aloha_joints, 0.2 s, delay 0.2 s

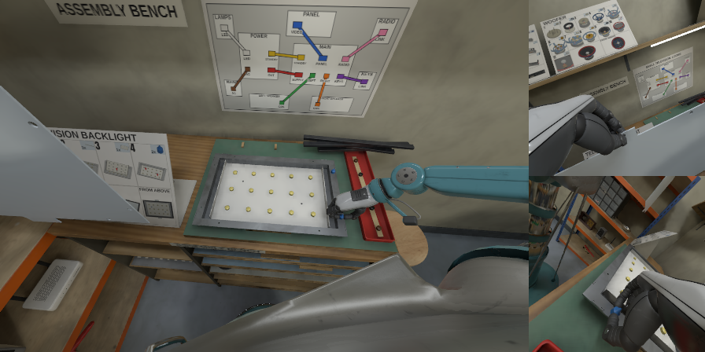R joints -1 83 -36 110 116 -29 -75, 301 -337 47, 2 6 -100, 42 91 6, 5, tips 18 30 106, 19 56 108, 6 43 74. L joints 86 56 -17 90 96 -107 22, 432 338 561, -1 -42 -91, -93 34 -15, 0, tips 14 -42 124, 20 -53 125, 4 -54 124. Torso joints 383. Base. Head -20 52. Camera 115 -25 613, 58 -21 -79, -34 -94 0
[1.496, 0.985, -0.288, 1.570, 1.672, -1.863, 0.383, 0.00, 0.014, -0.042, 0.124, 0.020, -0.053, 0.125, 0.004, -0.054, 0.124, -0.025, 1.449, -0.637, 1.922, 2.021, -0.507, -1.308, 0.05, 0.018, 0.030, 0.106, 0.019, 0.056, 0.108, 0.006, 0.043, 0.074, 0.383, 0.000, 0.000, 0.000, -0.348, 0.906]

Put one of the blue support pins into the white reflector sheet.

[1.499, 0.984, -0.289, 1.569, 1.672, -1.864, 0.383, 0.00, 0.017, -0.066, 0.113, 0.019, -0.033, 0.115, 0.004, -0.045, 0.120, -0.029, 1.469, -0.631, 1.937, 2.037, -0.502, -1.308, 0.00, 0.018, 0.038, 0.103, 0.020, 0.047, 0.102, 0.006, 0.044, 0.069, 0.383, 0.000, 0.000, 0.000, -0.346, 0.906]
